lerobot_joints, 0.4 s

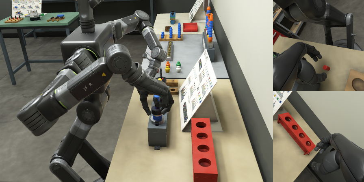R joints 121 99 -88 113 101 -84 -3, 327 -449 344, 0 -1 -100, 94 34 0, 30, tips 15 24 124, 24 70 126, 6 69 125, -10 41 66, -22 39 60. L joints 91 68 -123 128 110 -56 -87, 202 213 60, 0 0 -100, 65 76 0, 42, tips 15 -18 125, 23 -75 126, 6 -75 125, -10 -41 66, -21 -39 60. Torso joints 375. Base. Camera 410 -1243 832, -16 87 -46, 99 14 -7
{"right_j1.pos": 120.5, "right_j2.pos": 99.3, "right_j3.pos": -88.1, "right_j4.pos": 113.2, "right_j5.pos": 100.7, "right_j6.pos": -84.3, "right_j7.pos": -3.2, "right_grip.pos": 31, "right_thumb_x.pos": 14.5, "right_thumb_y.pos": 24.1, "right_thumb_z.pos": 124.2, "right_index_x.pos": 24.2, "right_index_y.pos": 69.6, "right_index_z.pos": 125.5, "right_middle_x.pos": 5.9, "right_middle_y.pos": 68.9, "right_middle_z.pos": 124.9, "right_ring_x.pos": -10.2, "right_ring_y.pos": 40.5, "right_ring_z.pos": 65.7, "right_little_x.pos": -21.5, "right_little_y.pos": 39.0, "right_little_z.pos": 59.6, "left_j1.pos": 91.4, "left_j2.pos": 68.1, "left_j3.pos": -123.2, "left_j4.pos": 128.4, "left_j5.pos": 110.4, "left_j6.pos": -55.7, "left_j7.pos": -86.5, "left_grip.pos": 44, "left_thumb_x.pos": 15.3, "left_thumb_y.pos": -18.1, "left_thumb_z.pos": 124.7, "left_index_x.pos": 23.5, "left_index_y.pos": -75.4, "left_index_z.pos": 125.8, "left_middle_x.pos": 6.2, "left_middle_y.pos": -75.4, "left_middle_z.pos": 125.5, "left_ring_x.pos": -9.7, "left_ring_y.pos": -40.6, "left_ring_z.pos": 65.8, "left_little_x.pos": -21.3, "left_little_y.pos": -39.3, "left_little_z.pos": 59.8, "t1.pos": 375.2, "forward.pos": 0.0, "left.pos": 0.0, "turn_left.pos": 0.0}

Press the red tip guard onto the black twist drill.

{"right_j1.pos": 120.5, "right_j2.pos": 99.2, "right_j3.pos": -88.1, "right_j4.pos": 113.2, "right_j5.pos": 100.7, "right_j6.pos": -84.3, "right_j7.pos": -3.1, "right_grip.pos": 32, "right_thumb_x.pos": 15.0, "right_thumb_y.pos": 23.4, "right_thumb_z.pos": 124.2, "right_index_x.pos": 24.1, "right_index_y.pos": 70.0, "right_index_z.pos": 125.3, "right_middle_x.pos": 5.8, "right_middle_y.pos": 68.4, "right_middle_z.pos": 124.6, "right_ring_x.pos": -10.3, "right_ring_y.pos": 40.6, "right_ring_z.pos": 66.2, "right_little_x.pos": -21.3, "right_little_y.pos": 39.1, "right_little_z.pos": 59.6, "left_j1.pos": 88.7, "left_j2.pos": 66.8, "left_j3.pos": -123.7, "left_j4.pos": 126.6, "left_j5.pos": 109.2, "left_j6.pos": -53.7, "left_j7.pos": -87.6, "left_grip.pos": 32, "left_thumb_x.pos": 15.3, "left_thumb_y.pos": -25.1, "left_thumb_z.pos": 124.7, "left_index_x.pos": 23.5, "left_index_y.pos": -68.4, "left_index_z.pos": 125.8, "left_middle_x.pos": 6.1, "left_middle_y.pos": -70.5, "left_middle_z.pos": 125.5, "left_ring_x.pos": -9.7, "left_ring_y.pos": -40.6, "left_ring_z.pos": 65.9, "left_little_x.pos": -21.2, "left_little_y.pos": -39.3, "left_little_z.pos": 59.9, "t1.pos": 375.2, "forward.pos": 0.1, "left.pos": -0.2, "turn_left.pos": 0.0}
